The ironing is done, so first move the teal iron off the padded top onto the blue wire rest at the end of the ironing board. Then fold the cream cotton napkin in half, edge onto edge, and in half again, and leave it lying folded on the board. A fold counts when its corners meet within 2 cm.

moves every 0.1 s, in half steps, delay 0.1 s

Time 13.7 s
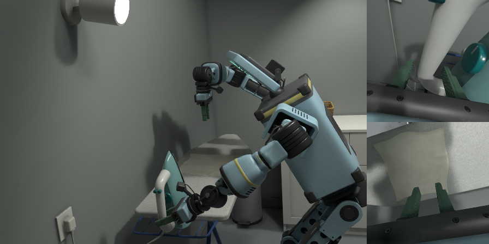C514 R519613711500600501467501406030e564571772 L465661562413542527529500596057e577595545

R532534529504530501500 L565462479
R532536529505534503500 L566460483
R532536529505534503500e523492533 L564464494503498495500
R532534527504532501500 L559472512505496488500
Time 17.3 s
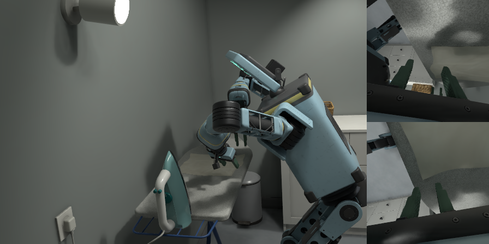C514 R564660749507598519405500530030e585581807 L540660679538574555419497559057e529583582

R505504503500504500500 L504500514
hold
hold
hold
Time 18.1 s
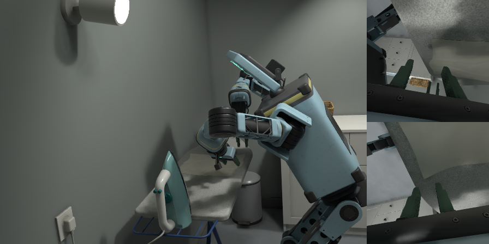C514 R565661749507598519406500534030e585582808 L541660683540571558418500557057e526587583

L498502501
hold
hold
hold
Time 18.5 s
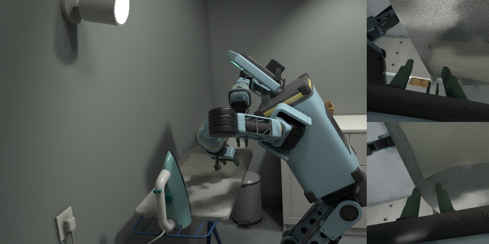C514 R565661749507598519406500534030e585582808 L541660683540571558418500557057e526587583

hold
hold
hold
hold
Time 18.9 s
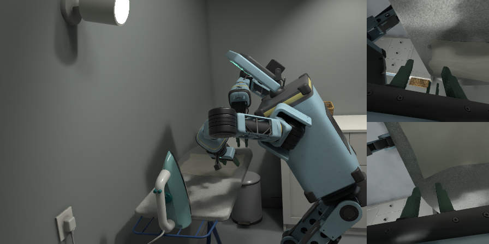C514 R565661749507598519406500534030e585582808 L541660683540571558418500557057e526587583

hold
hold
hold
R500502500 L500502500500500500474
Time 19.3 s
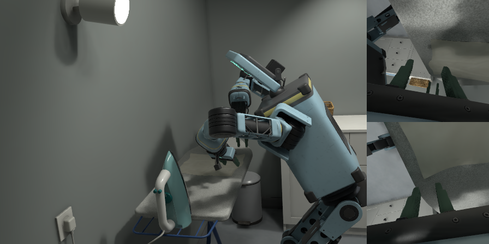C514 R565661749507598519406500534030e585582808 L541660683540571558418500557057e526587583

R502510499 L498510501497500503500
R504520499500502500500 L498520499491502506500e492492519
R505530497500504500500 L496532499486504510500e486494533
R505538497500506500500 L496540501482506511500e481490544
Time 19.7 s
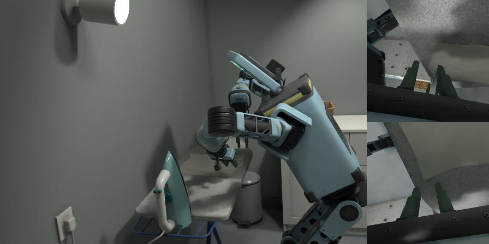C514 R565663749507598519406500534030e584583808 L541662683539573556418500558030e525586585

R503538497 L496538501486504510500e483492539
R504534499500502500500 L498532501490502509500e488500524
R504526499 L500526500
R501520498 L500520500
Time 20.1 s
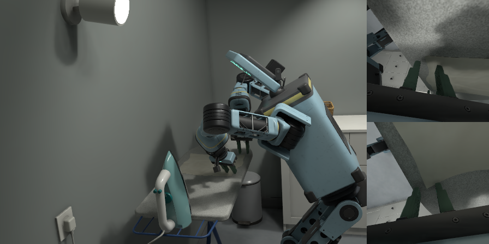C514 R566671749508598519407500537030e581587807 L540670683535581547420500560031e522585592

R500514500 L498514501e494516502
R498512501 L498518501e493522496
hold
R498512501
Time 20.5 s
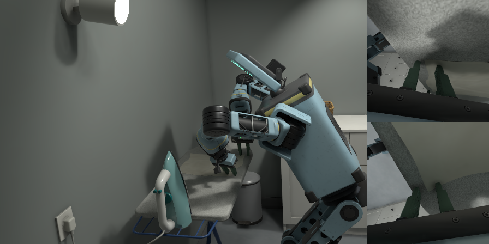C514 R566673748507598520407499537030e580588807 L540672683534582547420498560030e521587592

hold
hold
R498510501499500496497 L498512501495500497497
R498506501 L498508501
R500506500499500496497
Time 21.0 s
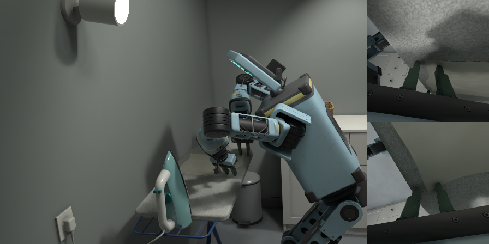C514 R566673749506598520407498537027e579588806 L540672683534582547420498560030e521588591

L501508498498500499497
R502506499499500498497
L503508497498500499497
R504506499498498499497
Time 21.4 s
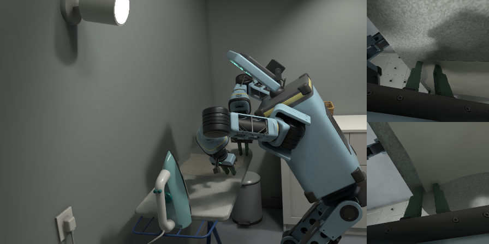C514 R566673749507598520407499538022e579588806 L540672684534582547420499560024e521588591

L503508497497500497497
R504506499499500496497
L503508495498500499497
R504506499499500496497
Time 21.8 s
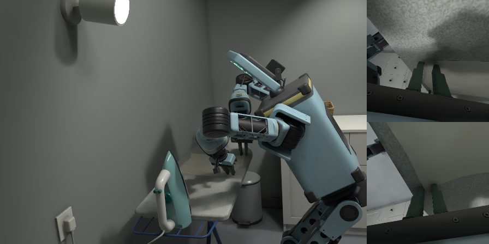C514 R566673749506598519407499537016e580588807 L539672684534582547420499560019e521588591

L505508497498500499497
R504506499499500498497
L505508497497500497497
R504506499499500498497
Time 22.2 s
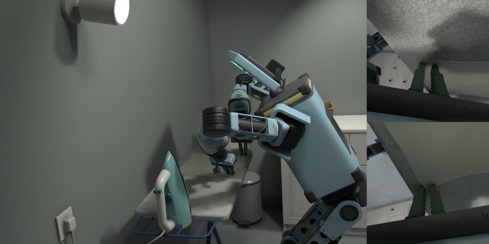C514 R566673749507598519407499537011e580588807 L539672684533582547420498560013e521588591

L505508495498502499497
R504506499499500498497
L505508497498500499497
hold
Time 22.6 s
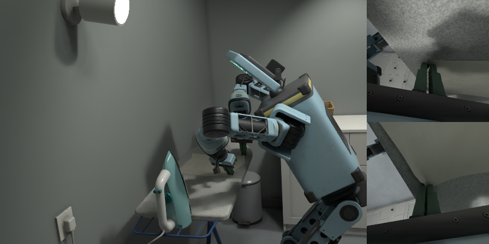C514 R566673749506598519407499538002e580588807 L539672684534581547420498560002e521588591

L503508497
L503506497
R504500499 L503500497
R503490497 L503492495498502499509
R503470495499500496500 L498472492498502499500
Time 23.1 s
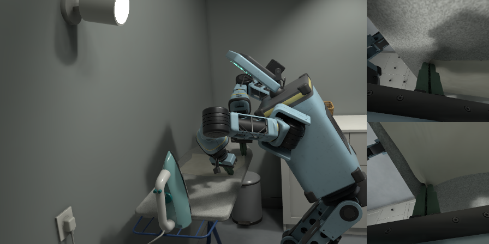C514 R566673748507598519407499538001e580588807 L540672684534582547420499560002e521588591

R501452489498502494500 L493454489498504499500
R501440479496506493500e510462489 L492440484498506499500
R500432469496508491500 L488432478497510497500
R501426463495510489500 L485428473497512495500
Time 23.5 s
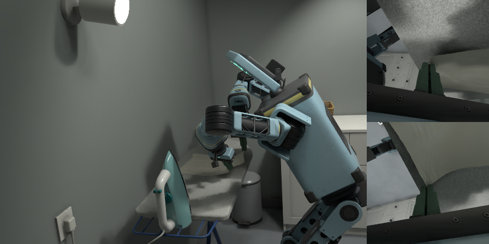C514 R566664746511598518408503539001e582583806 L539663681536582544421501562002e524585587

R500424461495512487500 L482426470497512495500
R500422461492512486500 L482424470497512495500
R502424460492512486500 L482424470497514495500
R503428462495512487500e492486484 L484428471495514495500
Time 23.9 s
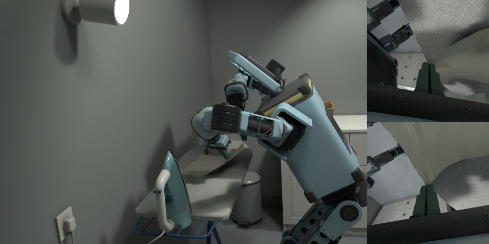C514 R566647738521597512412513546001e582576802 L535647675542582539427505568002e529583581

R502432467495510489500e488494485 L485436473495512495500
R500448475496508491500e491496488 L489450480497510497500
R500468484496506493500e498492492 L493468487
R500486492 L496486493
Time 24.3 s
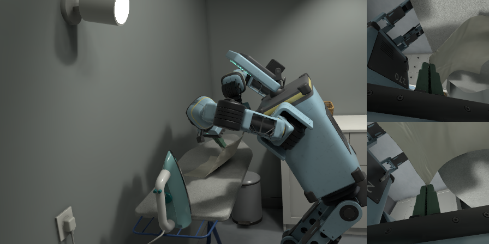C514 R567633731529595507417522552001e580574799 L532633669548581533434509574002e532580579

L498496499500502500500
R500500500
hold
L500500500
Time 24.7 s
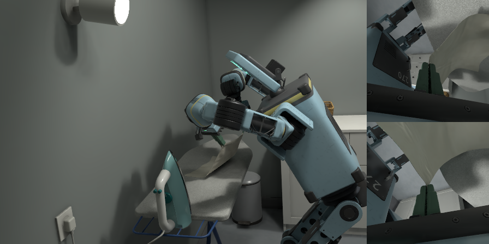C514 R567631730531595505418524553001e580573798 L532631669549581532435510575002e532579579

hold
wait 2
R495508503 L495508503
R489518507 L488518509
R480532511500502500500 L477534516501500502500
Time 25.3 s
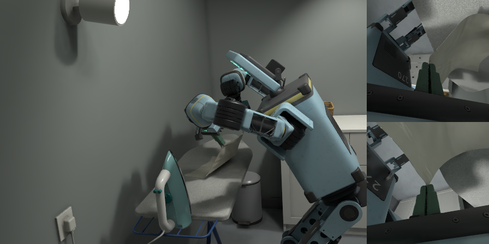C514 R567632730531595505418523553001e580573798 L531631669549581532435509575002e532579579

R473542517502504501500 L469544523503500503500
R470548520503504503500 L464550528505500503500
R466550521 L460552529505500505500e472522528
R460546527503502505500 L454548531506496509500e475526523
